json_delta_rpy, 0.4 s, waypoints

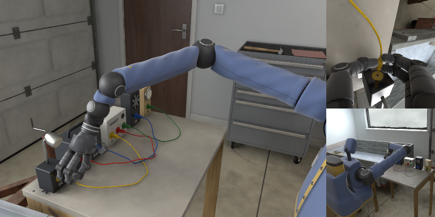R 866 254 50, 13 50 -85, -12 86 49, 6, tips 0 -17 159, 15 10 159, -15 13 161. Base. Camera 254 779 667, 41 -81 -42, -89 -46 2

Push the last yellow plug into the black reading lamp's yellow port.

{"arm": {"position": {"x": 9.4, "y": -3.5, "z": 1.7}, "rotation": {"roll": 0.0, "pitch": 0.0, "yaw": -0.7}, "grip": 0.00, "thumb": {"thumb_x": 0.0, "thumb_y": 16.2, "thumb_z": -9.3}, "index": {"index_x": 0.0, "index_y": -10.2, "index_z": -5.4}, "middle": {"middle_x": 0.0, "middle_y": -15.1, "middle_z": -7.5}}}
